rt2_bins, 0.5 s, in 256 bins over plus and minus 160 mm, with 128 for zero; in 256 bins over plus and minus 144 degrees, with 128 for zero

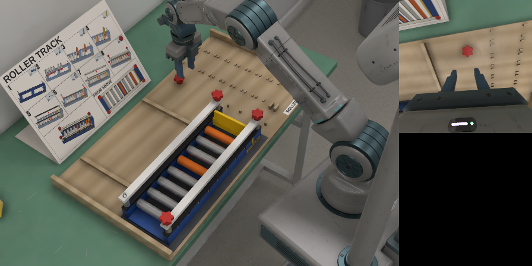R 689 -12 919, 0 0 -100, 13 -99 0, 41. Base. Camera -303 790 2088, 50 -42 -76, -68 -73 -4

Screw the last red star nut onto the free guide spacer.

0 154 124 110 128 128 167 159 128 128 128
